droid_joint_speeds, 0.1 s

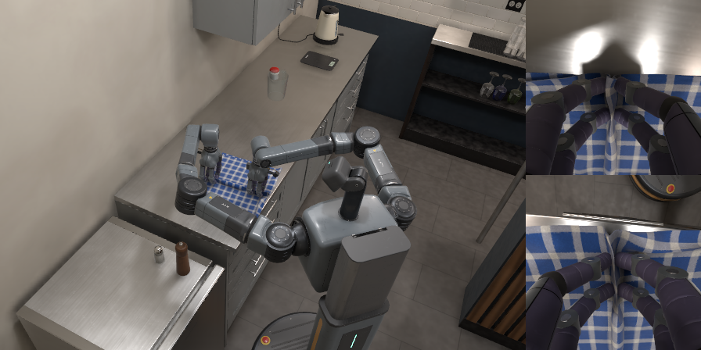R joints 99 13 -102 96 98 -80 -60, 577 121 931, 1 0 -100, -79 62 -1, 0, tips 22 -9 177, 22 10 177, -22 13 177, -22 -7 177. L joints 98 47 -107 68 -81 82 -19, 716 300 931, 0 0 -100, 78 -62 0, 4, tips 22 9 177, 22 -14 176, -22 -11 178, -22 9 178. Torso joints 608. Camera -801 677 2449, 67 -28 -69, -33 -94 7

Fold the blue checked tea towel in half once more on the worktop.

[0.00, 0.00, 0.00, 0.01, 0.00, 0.00, 0.01, 1.00, 0.000, 0.000, 0.000, 0.000, 0.000, 0.000, 0.000, 0.000, 0.000, 0.000, 0.000, 0.000, 0.00, 0.01, 0.00, 0.01, 0.00, 0.00, 0.00, 1.00, 0.000, -0.095, -0.072, 0.000, 0.135, -0.102, 0.000, 0.130, -0.118, 0.000, -0.132, -0.118, -0.001]
